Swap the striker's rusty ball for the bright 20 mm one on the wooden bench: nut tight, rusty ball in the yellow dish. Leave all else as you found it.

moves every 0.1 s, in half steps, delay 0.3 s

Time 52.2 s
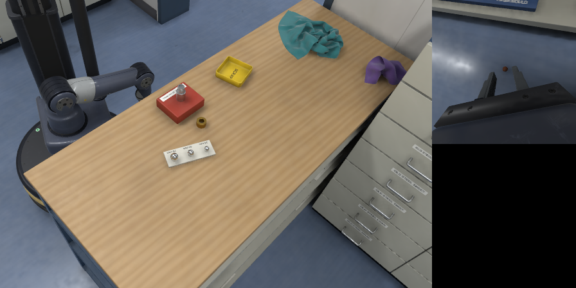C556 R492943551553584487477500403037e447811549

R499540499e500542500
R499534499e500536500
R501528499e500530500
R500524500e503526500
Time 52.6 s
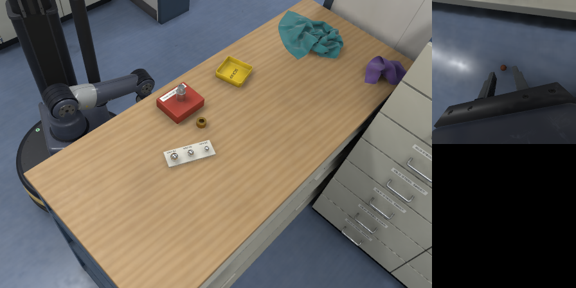C556 R492954551553584487477500403037e447821549

R500516500
R500508500e500510500
hold
hold
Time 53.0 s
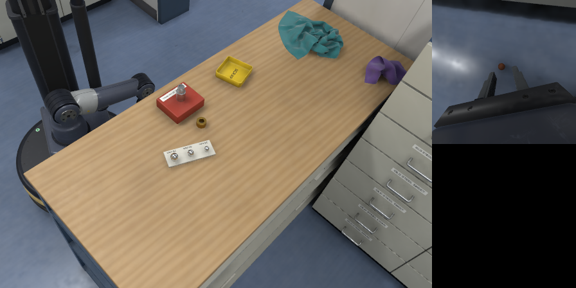C556 R492960551553584487477500403037e447828549

hold
R509510503500500500496
R518520504
R524528504
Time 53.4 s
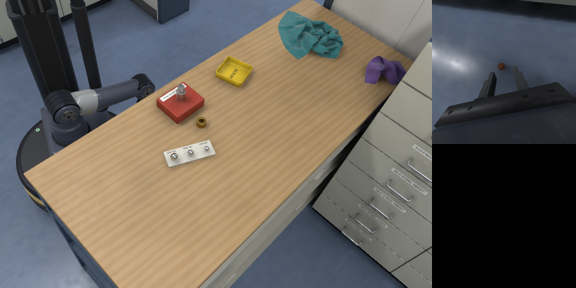C556 R492961551553584487477500403037e447829549

R524534501
R521532498
R514526497
R510518498
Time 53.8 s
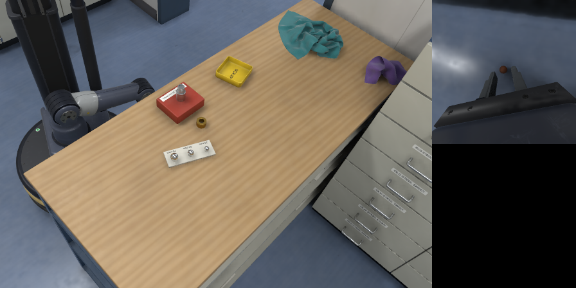C556 R496966551553584487477500403033e447834547

R506512500
R503504500
hold
R500498500501500499475
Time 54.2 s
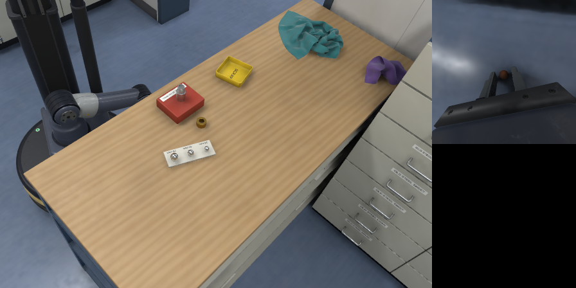C556 R499971551553584487477500403033e446841544

R500500500
hold
hold
hold
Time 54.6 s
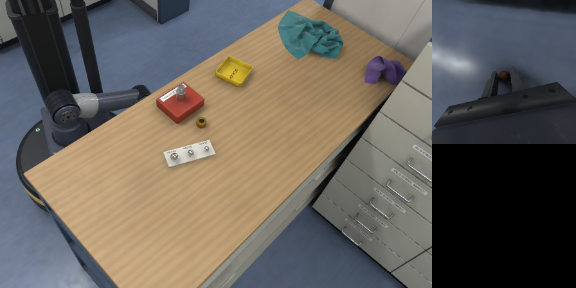C556 R499972551553584487477500403023e446842544

hold
R500498500
R500494500
R500486500e503486500
R500478500e500480500
R500472500e499474499
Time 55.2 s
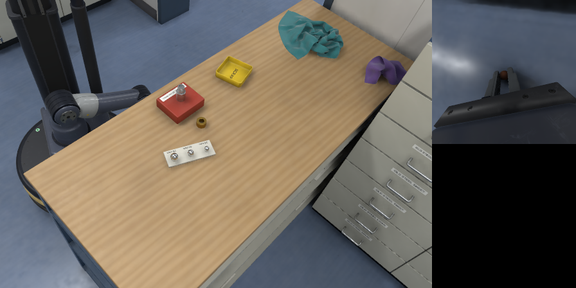C556 R499971551553584487477500403018e446842544

R499468499e499470499
R499464499e500464500
R500456500e503456500
R500450500e504452501
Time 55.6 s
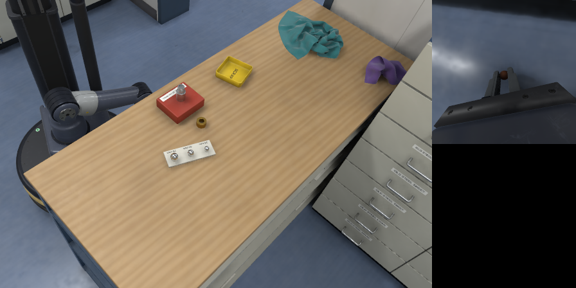C556 R499966551553584488477500403018e446838544

R500452500e501452501
R500460500e500462500
R499464499e499466499
R500458500e500460500
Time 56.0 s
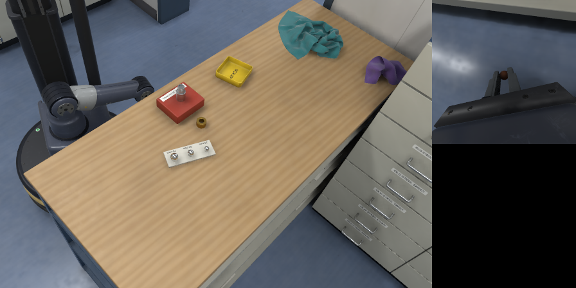C556 R499956551553584488477500403018e447828544

R500460500e500462500
R500464500e499466499
R499458499e500460500
R500458500e500460500
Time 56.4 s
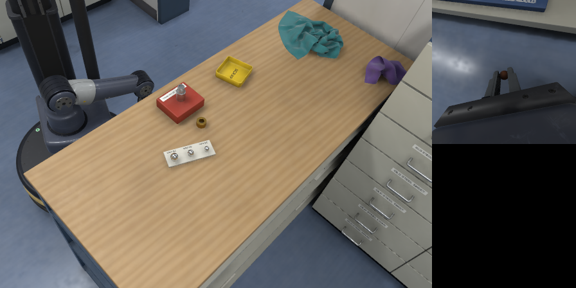C556 R499948551553584488477500403018e447819544

R500460500e499464499
R499460499e499462499
R500456500e500458500
R500458500e500460500
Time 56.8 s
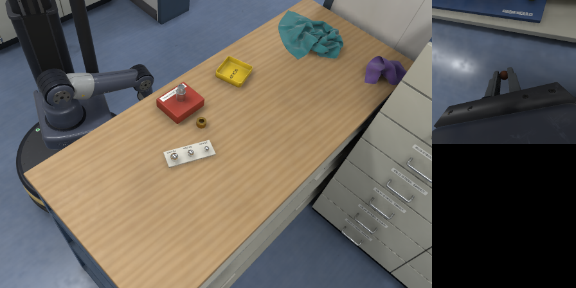C556 R499939551553584488477500403018e447811544

R500458500e500462500
R500456500e500458500
R500458500e500460500
R499460499e500462500
